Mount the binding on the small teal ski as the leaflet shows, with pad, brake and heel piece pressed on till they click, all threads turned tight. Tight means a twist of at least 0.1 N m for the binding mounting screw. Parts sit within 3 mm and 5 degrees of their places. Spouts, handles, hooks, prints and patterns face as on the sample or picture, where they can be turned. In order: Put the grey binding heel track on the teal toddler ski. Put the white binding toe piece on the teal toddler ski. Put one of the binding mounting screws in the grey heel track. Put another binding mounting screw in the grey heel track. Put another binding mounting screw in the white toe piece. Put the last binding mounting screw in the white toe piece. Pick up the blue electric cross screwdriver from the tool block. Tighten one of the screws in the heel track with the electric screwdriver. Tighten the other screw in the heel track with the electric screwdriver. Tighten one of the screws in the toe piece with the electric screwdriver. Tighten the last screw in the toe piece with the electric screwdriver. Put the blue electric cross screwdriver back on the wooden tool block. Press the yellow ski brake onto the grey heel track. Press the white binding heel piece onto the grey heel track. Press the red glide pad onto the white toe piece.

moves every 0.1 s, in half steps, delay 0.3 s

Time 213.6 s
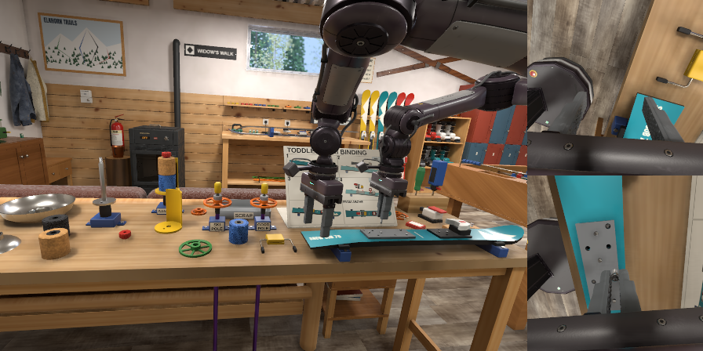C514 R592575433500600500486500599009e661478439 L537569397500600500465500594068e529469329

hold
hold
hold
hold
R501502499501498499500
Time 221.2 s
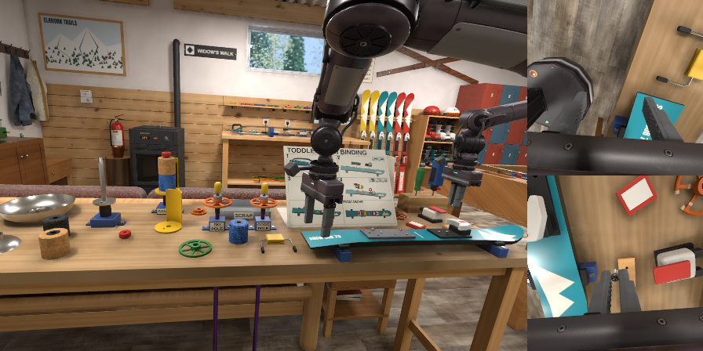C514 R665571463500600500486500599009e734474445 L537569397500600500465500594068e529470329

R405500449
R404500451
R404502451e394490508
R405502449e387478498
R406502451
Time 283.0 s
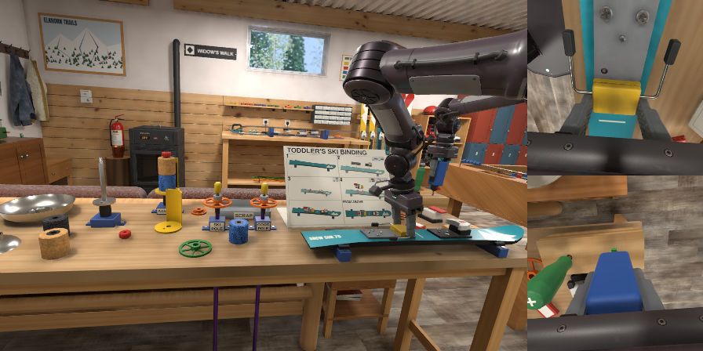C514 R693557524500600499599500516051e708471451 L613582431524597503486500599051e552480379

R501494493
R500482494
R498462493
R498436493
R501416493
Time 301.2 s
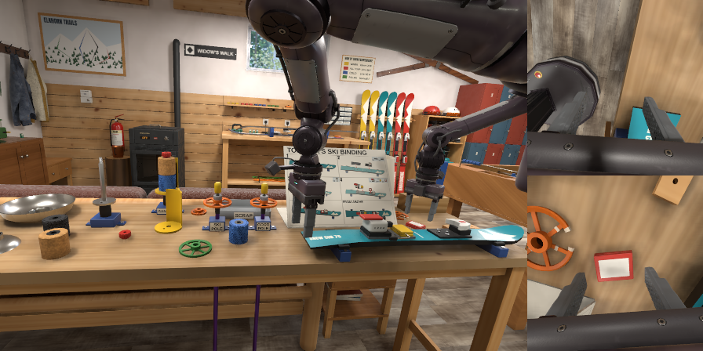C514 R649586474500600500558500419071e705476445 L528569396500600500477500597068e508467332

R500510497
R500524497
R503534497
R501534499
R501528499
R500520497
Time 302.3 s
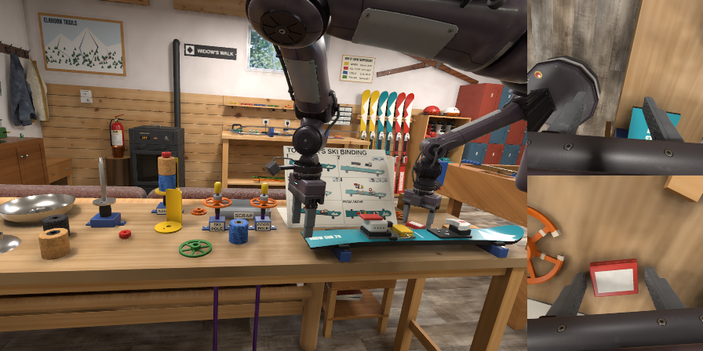C514 R649596474500600500558500419071e702481446 L528569396500600500477500597068e508467332

R501498499501498499460
R501498499500500500460
R501498499500500500460
R500498497501500501460
R500498497501500501490
R501496499500500500490
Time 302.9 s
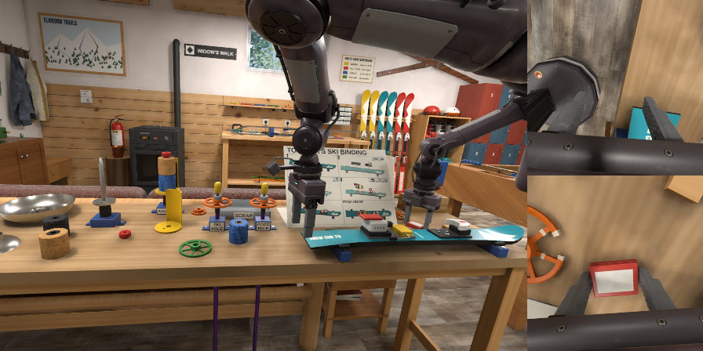C514 R649596474500600500559500419054e702481446 L528569396500600500477500597068e508467332

R501480499500500500490
R501458496500502500500
R501432490500504500500
R499412477500508500500e520458491
R499410455500516500500
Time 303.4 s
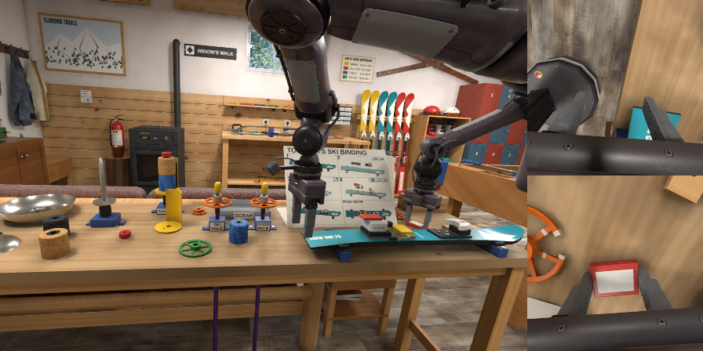C514 R649592474500600500558500419053e704479446 L528569396500600500477500597068e508467332

R496418431499524499500
R494430415499530499500
R494444407499532499500
R494470398500536500500
R492498397500538500500e499502501
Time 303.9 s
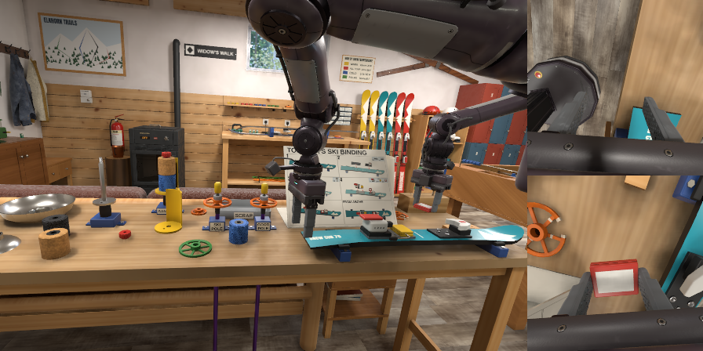C514 R648571462500600501546501411053e713471441 L528569396500600500477500597068e508467332

R495536418497530500500e482512510
R495564446497520500500
R501564473
R503546491
R503522497
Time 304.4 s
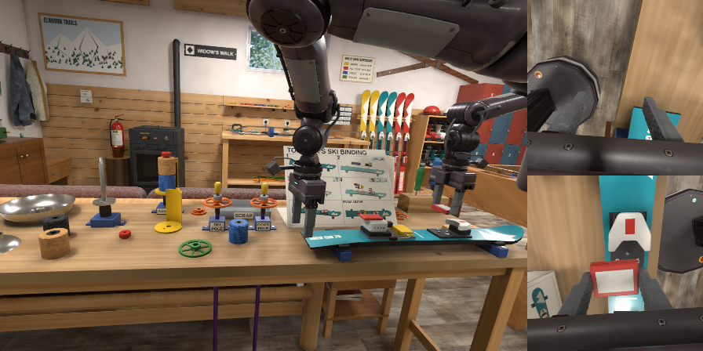C514 R646573437500600500516500401053e713473442 L528569396500600500477500597068e508467333

R500506497
hold
hold
R500502500500502500500
R501506501
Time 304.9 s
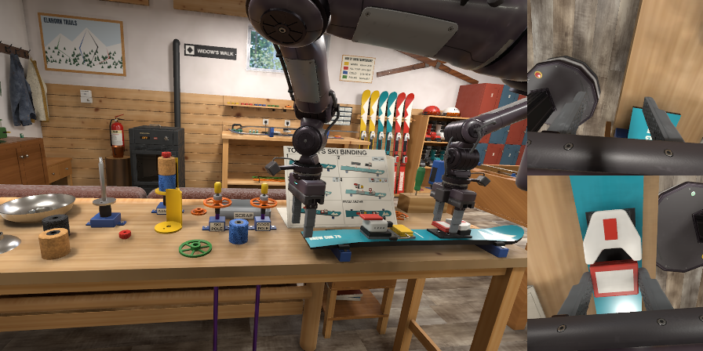C514 R646580436500600500515500401053e711476443 L529569396500600500477500597068e508467333

R500506500
R501506499
R501508499
R500510497
R500512497
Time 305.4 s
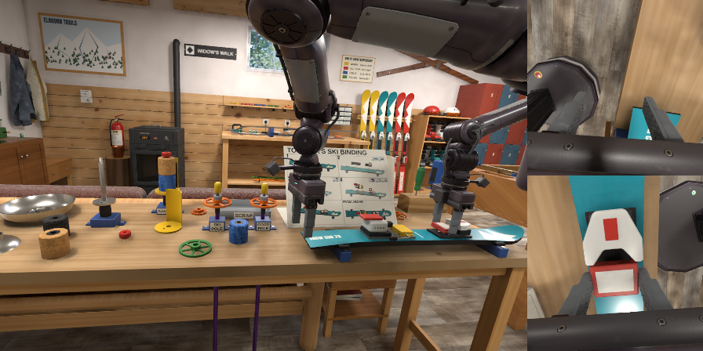C514 R646581437500600500514500401053e711477443 L528569396500600500477500597068e508467333

R500518497
R500526497
R503532497
R503536497
R503540497
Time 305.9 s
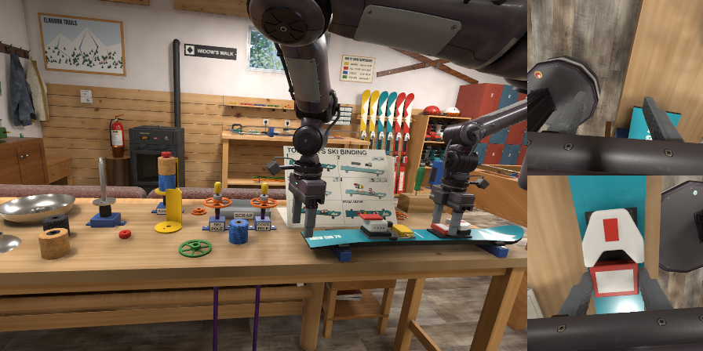C514 R646582437500600500514500401053e711477443 L529569396500600500477500597068e508467333

hold
hold
hold
R501524496
R501510496
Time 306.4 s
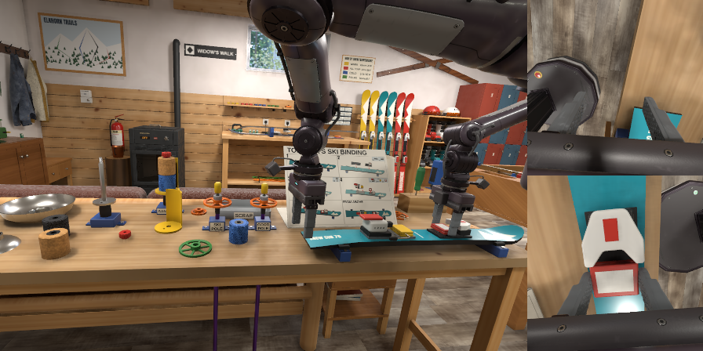C514 R646582437500600500514500401053e710478443 L528569396500600500477500597068e509467333

R501494496
R501482496e501486499
R501482496
hold
R503496497
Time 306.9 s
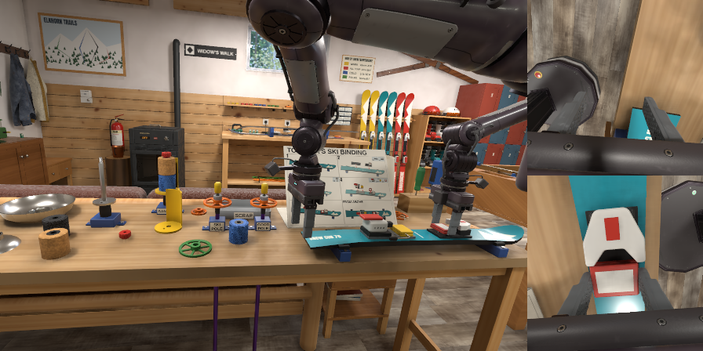C514 R646581437500600500514500401053e711477443 L528569396500600500477500597068e508467333

hold
hold
R500504500
R501508499
R503510497
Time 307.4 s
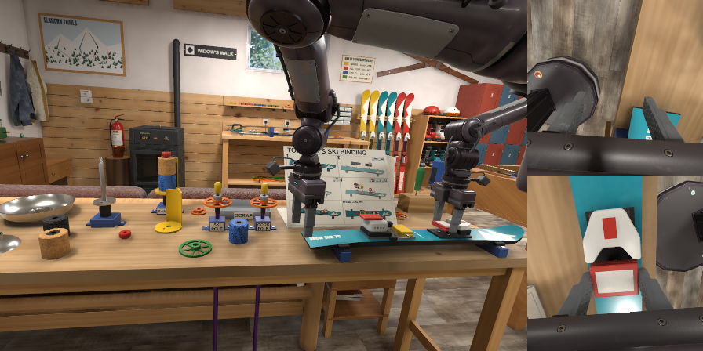C514 R646579436500600500514500401053e711476443 L528569396500600500477500597068e508467332

R501510499
R501508499
R501508499
R501512499
R501516499
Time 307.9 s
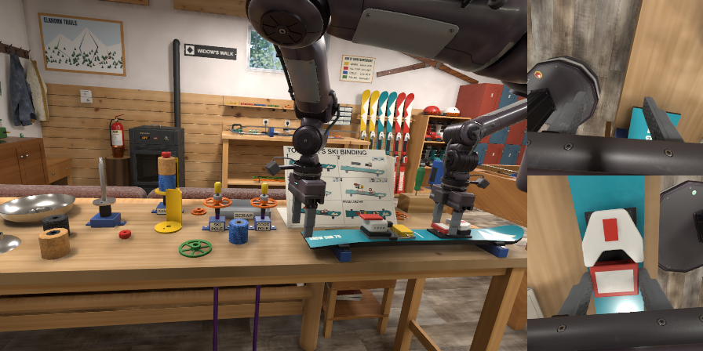C514 R646582436500600500514500401053e711477443 L528569396500600500477500597068e508467332

R501516501
R501524501
R503528500
R501530501
hold
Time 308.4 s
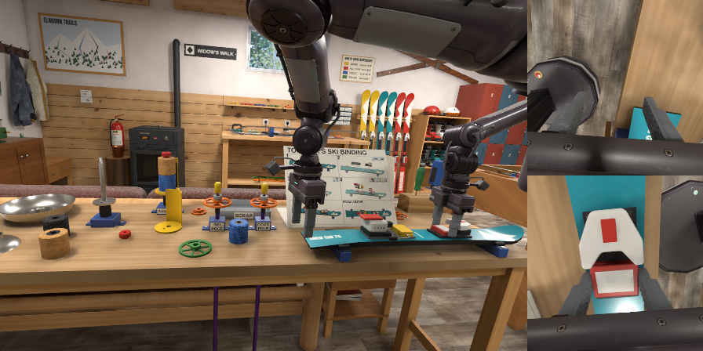C514 R646583436500600501514501401054e710478443 L528569396500600500477500597068e508467333

hold
hold
R501522501
R501512501
R501504501
R501496501
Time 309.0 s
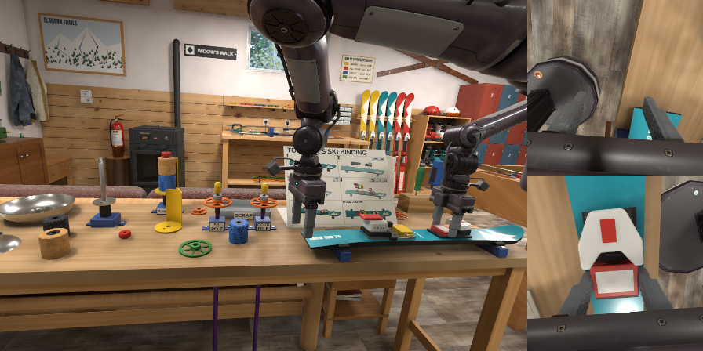C514 R646583436500600501514501401053e710478443 L528569396500600500477500597068e509467333

R501494501
hold
hold
hold
hold
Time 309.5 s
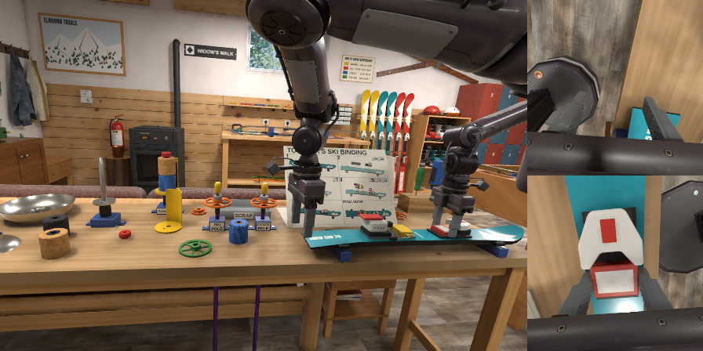C514 R646583436500600501514501401053e711478443 L528569396500600500477500597068e508467332

R501494501500500500517 L501488499
L501474499
L501460499
L501454499
L501460496
L503472497500500503500
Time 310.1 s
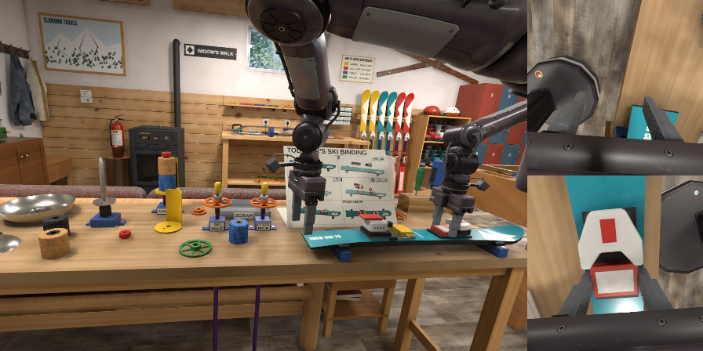C514 R646583436500600501514501401053e711478443 L528564396500600500477500597068e508465331

L501484499
R501498499 L500494500500500500500
R500484497
R500468497
R501444499e508470494
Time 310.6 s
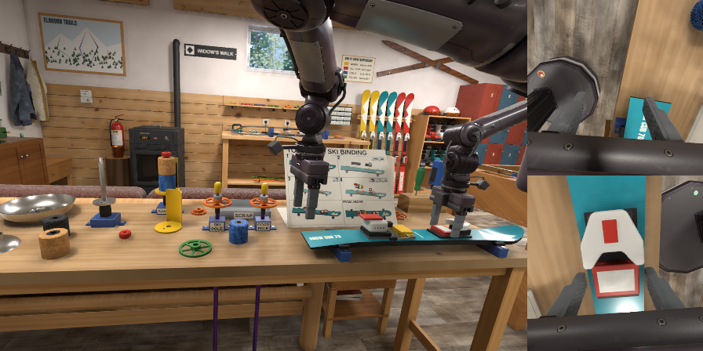C514 R647582437500600501514501401070e711478443 L528557396499600500477500597068e509463329

R501426499
R501422499
R501426499
R501442499
R500462497e501474496
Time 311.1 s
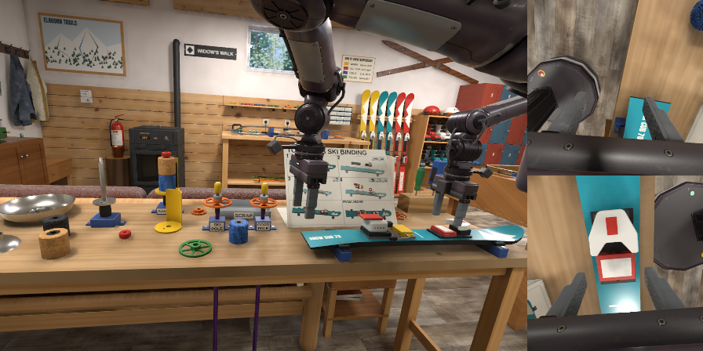C514 R646567436500600501514501401070e715471441 L528557396500600500477500597068e509463329

R501482499
R501494499
hold
hold
hold
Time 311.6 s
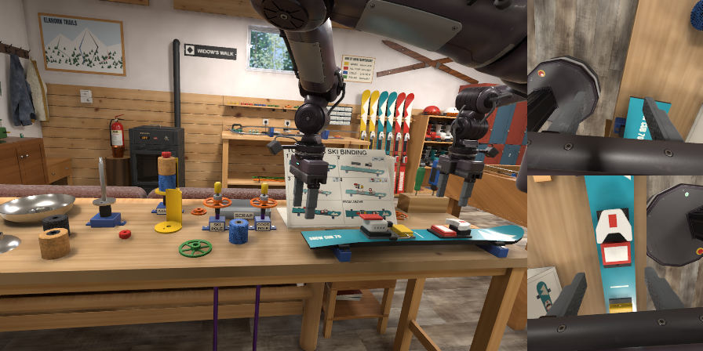C514 R646558436500600501514501401070e716466439 L528558396500600500477500597068e509464329

hold
L500500497
hold
hold
hold
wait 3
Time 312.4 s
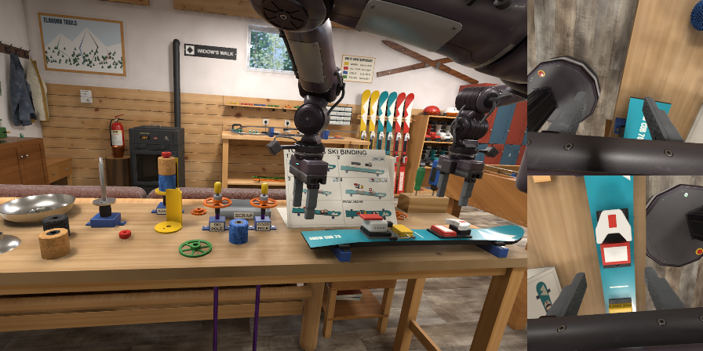C514 R646558436500600501514501401070e716466439 L528558396500600500477500597068e509464329

hold
hold
hold
hold
hold
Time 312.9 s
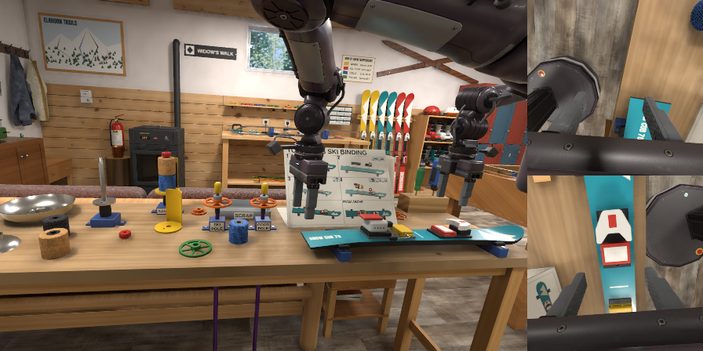C514 R646558436500600501514501401070e716466439 L528558396500600500477500597068e509464329

done
